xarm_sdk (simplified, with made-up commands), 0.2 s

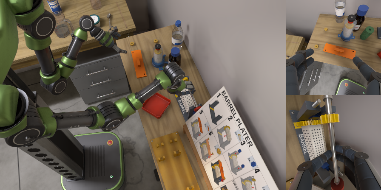R 708 66 159, 63 12 -77, 75 14 64, 5, tips 0 -10 146, 12 12 147, -12 12 146. L 379 383 216, 54 29 -79, 31 -94 -13, 92, tips 0 56 145, 12 -54 146, -12 -54 146. Base. Camera 492 -590 1356, -2 49 -87, 99 -9 -7
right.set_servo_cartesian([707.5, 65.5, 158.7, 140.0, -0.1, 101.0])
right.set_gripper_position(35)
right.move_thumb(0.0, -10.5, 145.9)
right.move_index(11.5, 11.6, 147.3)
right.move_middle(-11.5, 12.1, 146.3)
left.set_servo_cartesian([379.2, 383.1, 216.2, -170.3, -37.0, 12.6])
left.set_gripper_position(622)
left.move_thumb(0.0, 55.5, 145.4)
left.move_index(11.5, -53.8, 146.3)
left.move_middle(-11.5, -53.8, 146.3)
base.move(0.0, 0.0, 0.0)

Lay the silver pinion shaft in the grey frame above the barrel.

right.set_servo_cartesian([706.5, 66.2, 152.2, 140.0, -0.1, 101.0])
right.set_gripper_position(0)
right.move_thumb(0.0, 2.7, 140.5)
right.move_index(11.5, -0.7, 142.3)
right.move_middle(-11.5, 2.9, 142.7)
left.set_servo_cartesian([379.2, 383.2, 216.3, -170.2, -37.0, 12.6])
left.set_gripper_position(625)
left.move_thumb(0.0, 56.1, 145.2)
left.move_index(11.5, -54.2, 146.2)
left.move_middle(-11.5, -54.2, 146.2)
base.move(-0.2, -0.2, 0.0)
